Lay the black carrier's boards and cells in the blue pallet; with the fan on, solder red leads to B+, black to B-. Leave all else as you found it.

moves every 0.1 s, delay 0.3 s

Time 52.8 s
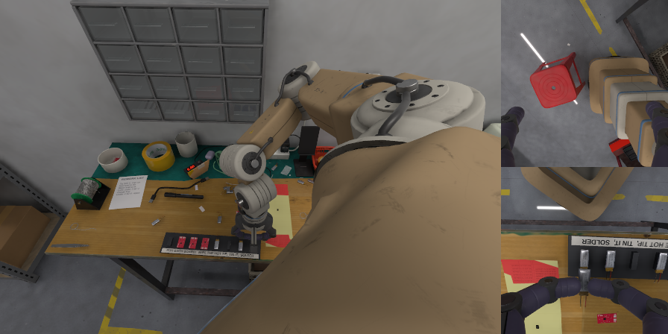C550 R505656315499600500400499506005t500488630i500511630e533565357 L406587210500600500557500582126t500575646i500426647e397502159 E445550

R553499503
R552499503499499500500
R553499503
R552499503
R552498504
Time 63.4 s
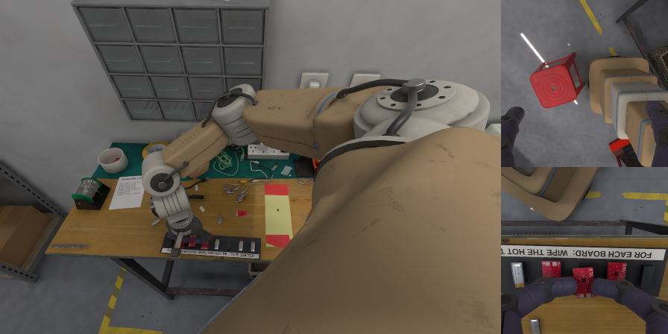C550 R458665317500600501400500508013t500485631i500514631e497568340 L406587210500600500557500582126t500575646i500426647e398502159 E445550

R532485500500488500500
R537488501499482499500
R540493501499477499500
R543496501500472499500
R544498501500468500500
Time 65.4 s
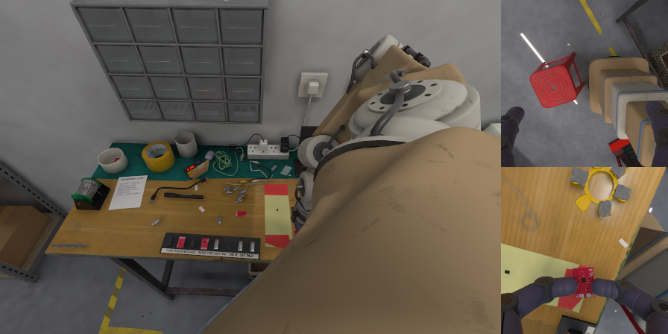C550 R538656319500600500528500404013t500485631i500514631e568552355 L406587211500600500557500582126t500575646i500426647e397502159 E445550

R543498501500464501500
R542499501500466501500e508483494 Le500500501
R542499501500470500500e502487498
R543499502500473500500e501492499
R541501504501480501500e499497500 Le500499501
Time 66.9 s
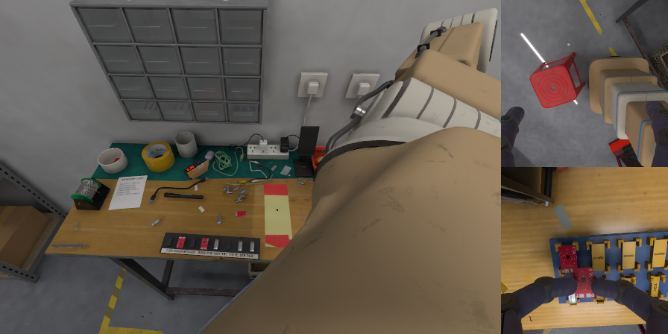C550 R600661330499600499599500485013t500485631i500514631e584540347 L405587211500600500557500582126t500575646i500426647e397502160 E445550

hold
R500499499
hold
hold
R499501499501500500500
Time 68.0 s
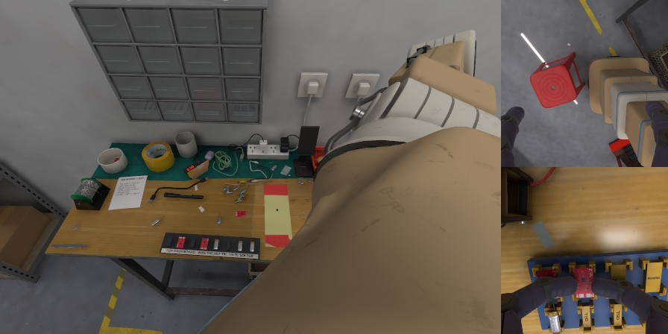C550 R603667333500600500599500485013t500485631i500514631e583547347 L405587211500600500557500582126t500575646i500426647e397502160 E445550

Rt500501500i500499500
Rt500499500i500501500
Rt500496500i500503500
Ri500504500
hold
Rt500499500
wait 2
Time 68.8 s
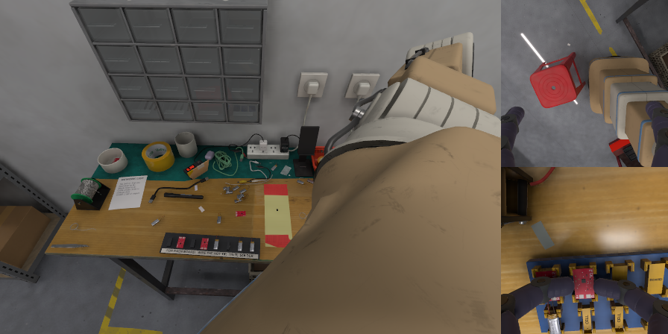C550 R603668333500600501599500485019t500482630i500517631e583548347 L405587211500600500557500582126t500575646i500426647e397501160 E445550

hold
R501497499
R500489498
R498480497
R491478491
R482481484
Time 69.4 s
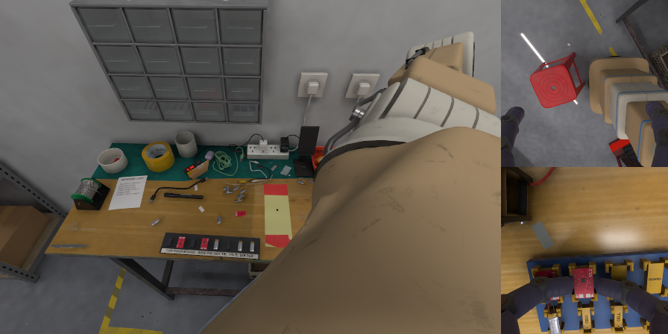C550 R603667333500600501599500485020t500481630i500518631e583548347 L405587211500600500557500582126t500575646i500426647e397502160 E445550

R470485477
R461489473
R454492476500499500500
R449495483
R446497490
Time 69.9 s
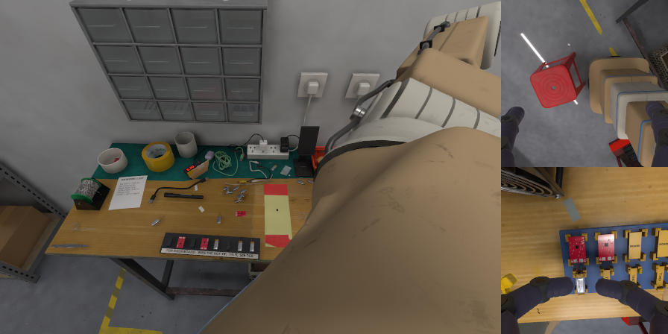C550 R593658326500600501599500485020t500481630i500518631e584537347 L405587211500600500557500582126t500575646i500426647e397502160 E445550

R445498495499499500500
R444499497
R444499498
R446499498500499500500
R446499497
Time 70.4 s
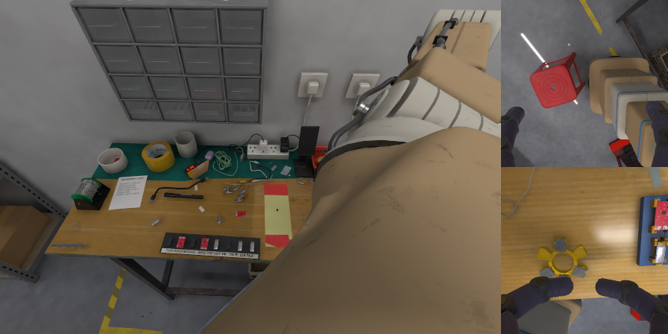C550 R565656320501600501599500487020t500481630i500518631e583538347 L405587211500600500557500582126t500575646i500426647e397501160 E445550

R445499497499499500500
R446499498e456543510
R447499499500499499500e447541507
R447499499e439532506
R447499498e435521505
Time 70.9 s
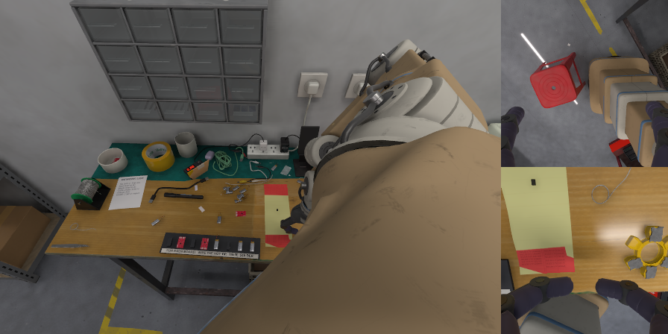C550 R534656319499600500599501488020t500481630i500518631e572554352 L405587211500600500557500582126t500575646i500426647e397501160 E445550

R447500497500499499500e433509503
R447500497e434497501
R445499498501499499500e435491498
R445498498501499500500e441489493
R446498498500499500500e449490489
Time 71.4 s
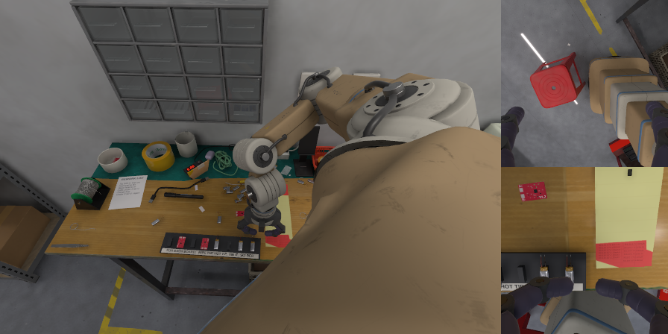C550 R505656318500600500599500490020t500481630i500518631e541568356 L406587211500600500557500582126t500575646i500426647e397501160 E445550

R445499498500499500500e454494485
R447501498e460498482
R450503498500499501500
R454506499
R458509499
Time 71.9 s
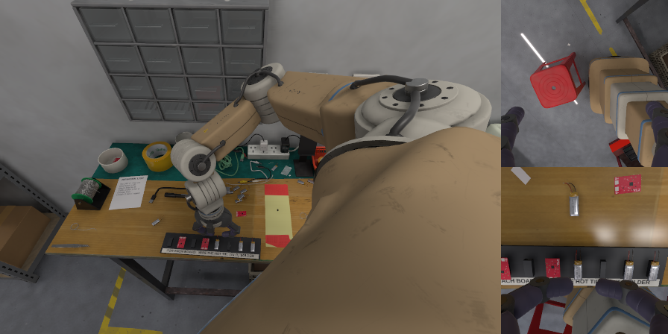C550 R475657318501600500600499492020t500481630i500518631e511564351 L406587210500600500557500582126t500575646i500426647e397501160 E445550

R462511499
R474513499
R487514500
R497509501
hold
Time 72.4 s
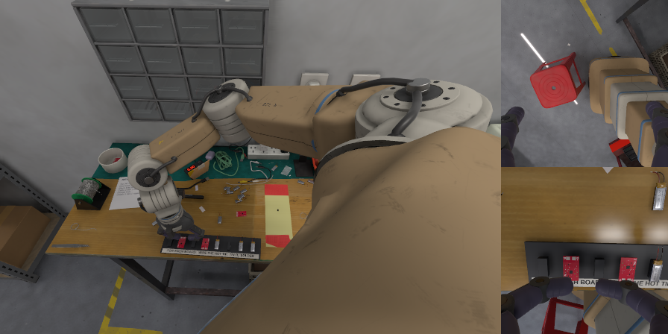C550 R451662317501600500600499492020t500481630i500518631e494565339 L406587210500600500557500582126t500575646i500426647e398501160 E445550

R502499500
hold
R501500500
R501503501
R501507500500499500500
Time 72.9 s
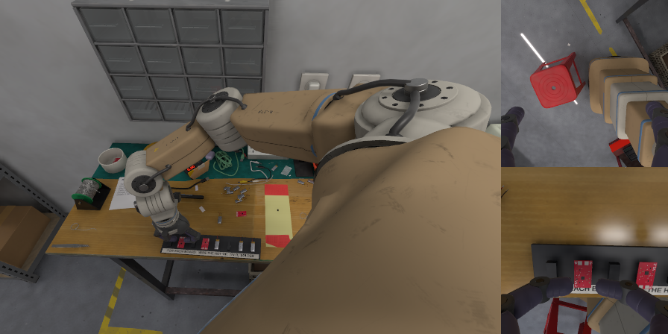C550 R449665317500600500600500492020t500481630i500518631e491567335 L406587210500600500557500582126t500575646i500426647e398501160 E445550

R500508500
R500507500500499501500
R501504501
hold
hold
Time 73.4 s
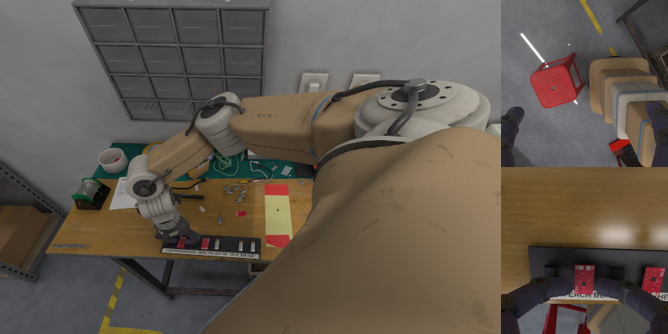C550 R449669317500600500600500493020t500481630i500518631e491568333 L406587210500600500557500582126t500575646i500426647e398501160 E445550

hold
Rt500506500i500494500
hold
hold
Rt500499499i500498499
Rt500501498i500496497
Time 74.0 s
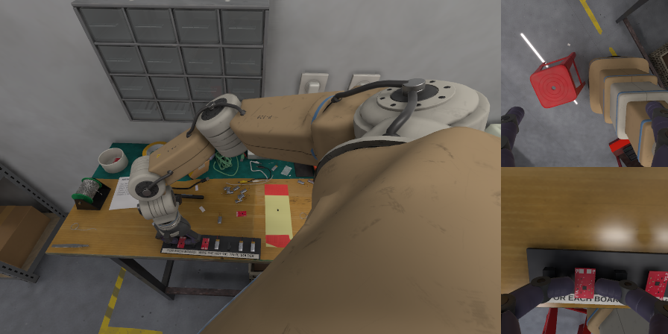C550 R449669317500600500600500494016t500484630i500516631e491569333 L406587210500600500557500582126t500575646i500426647e398501160 E445550

hold
Ri500496498
Rt500503499
hold
hold
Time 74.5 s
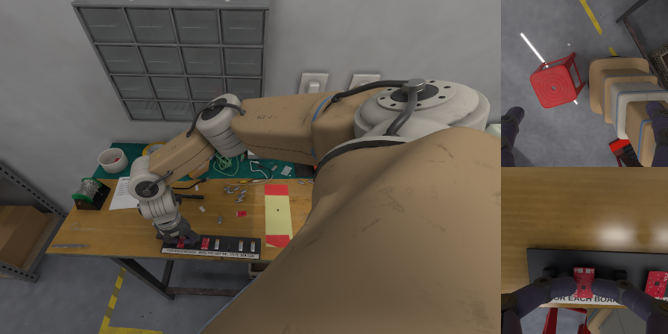C550 R449669318500600500600500494013t500484630i500514630e491569333 L406587210500600500557500582126t500575646i500426647e398502160 E445550

R501497500
R501495500
R501492500
R501490500
R501491499
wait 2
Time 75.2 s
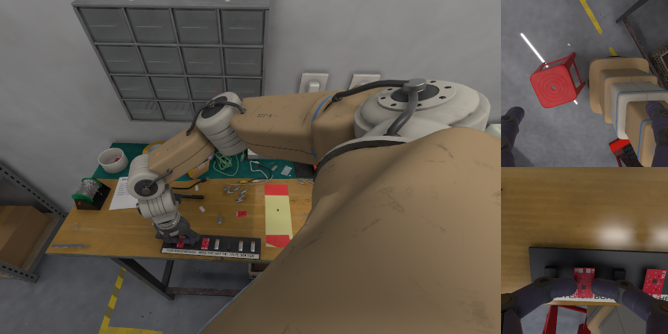C550 R449668318500600500600500494013t500485630i500514630e491568334 L406587210500600500557500582126t500575646i500426647e398501160 E445550

hold
R508492500
R516485500500501500500
R524481500500504500500
R530482500500508500500
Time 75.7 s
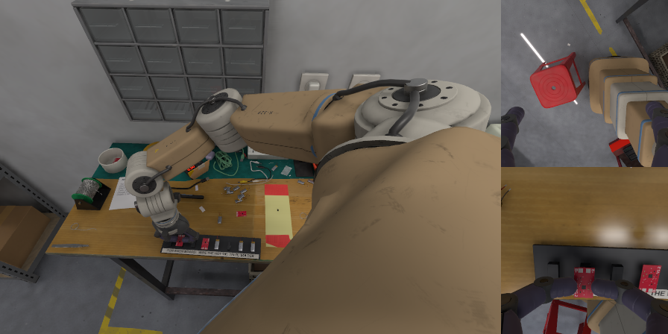C550 R449666317500600500600500494013t500485630i500514630e491567335 L406587210500600500557500582126t500575646i500426647e398501160 E445550

R537484500500513500500
R542489500499518499500
R546494501499524499500e527495519
R549498501500529499500e529495518
R549499500500532499500e532501515
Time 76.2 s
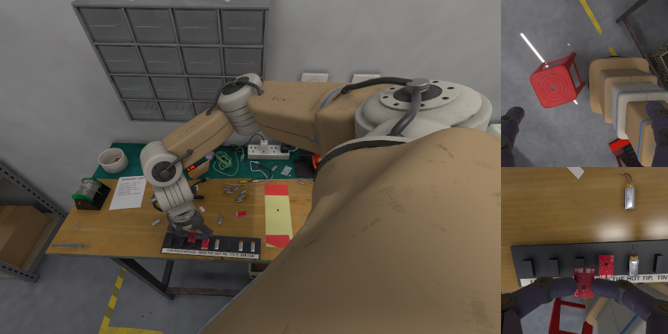C550 R462658317499600501598501482013t500485630i500514630e501565345 L406587210500600500557500582126t500575646i500426647e398502160 E445550

R549499500499534499500e536504513
R549499501499534500500e538502511
R549499501500534500500
R550499501500535499500
R548499501500535499500
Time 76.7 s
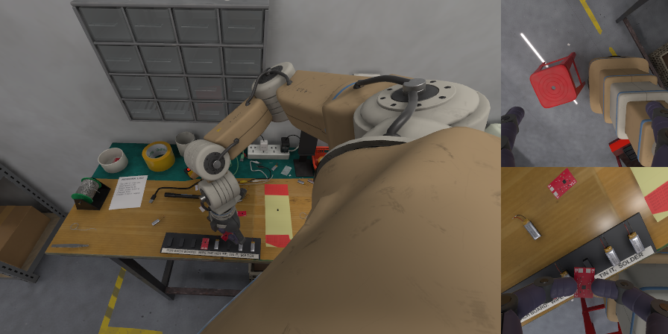C550 R487656318500600500575500434013t500485630i500514630e519564354 L406587210500600500557500582126t500575646i500426647e398501159 E445550

R547500500500534500500
R547500500500534500500
R549499500499534500500
R548499500499533500500
R548499500500534500500
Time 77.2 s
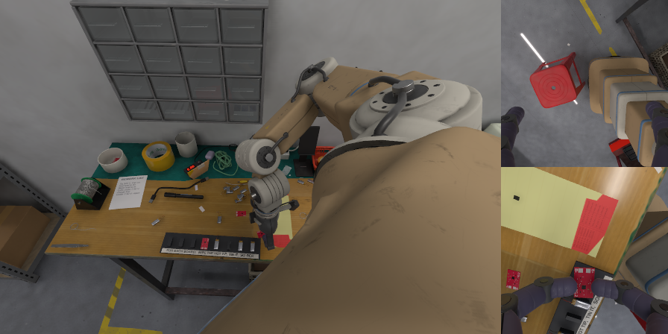C550 R512656318500600501521501402013t500485630i500514630e542564357 L406587210500600500557500582126t500575646i500426647e397501159 E445550

R548499500500534500500
R548498500500534500500
R547498500500533500500
R548499501500534500500
R547499501500534501500
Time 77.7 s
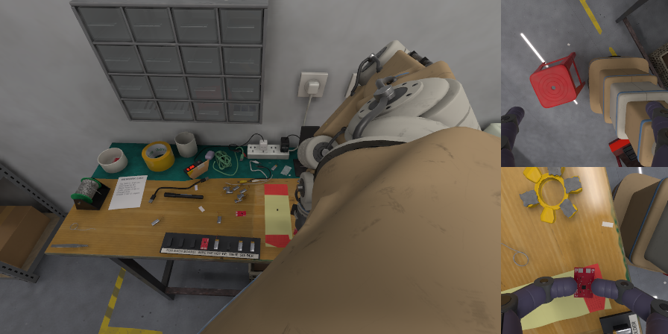C550 R539656319501600500457500410013t500485630i500514630e571553353 L406587211500600500557500582126t500575646i500426647e397501159 E445550

R546498501500534501500
R547498501501534501500
R548499501501531501500
R547499501500527501500
R547500503500522500500
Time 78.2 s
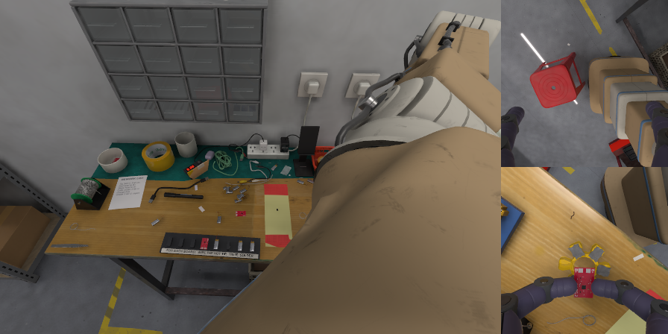C550 R564656319501600499412500452013t500485630i500514630e583539347 L405587211500600500557500582126t500575646i500426647e397501160 E445550

R545501504501517500500
R540503508501511500500
R536504511500506500500
R534506514
R532508517
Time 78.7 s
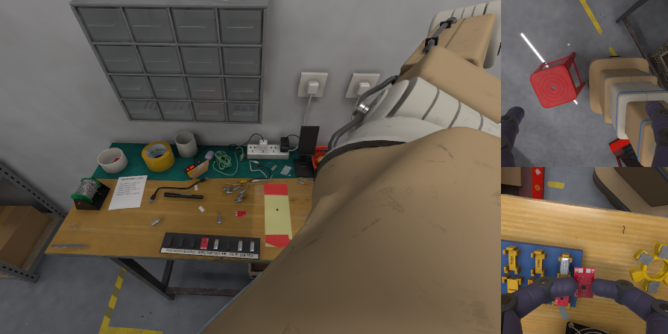C550 R589657321500600500400500498013t500485630i500514630e585537346 L405587211500600500557500582126t500575646i500426647e397501160 E445550

R530509518
R526509516
R518510511e501516497
R508511504e502513496
R504506500e502507497
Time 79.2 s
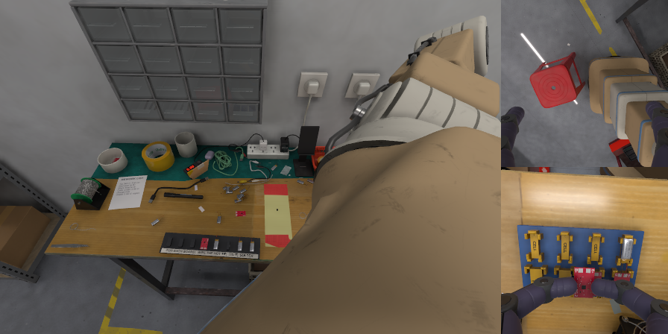C550 R607661329500600499400500503013t500485630i500514630e584544346 L405587211500600500557500582126t500575646i500426647e397501160 E445550

hold
hold
hold
hold
hold
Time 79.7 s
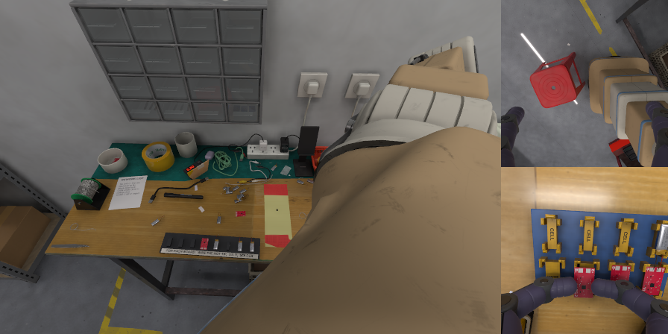C550 R612666333500600499400500503013t500485630i500514630e584549345 L405587211500600500557500582126t500575646i500426647e396502160 E445550

hold
R499498498
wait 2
Rt500503498i500497499
hold
R500501499501501500500
R500503499
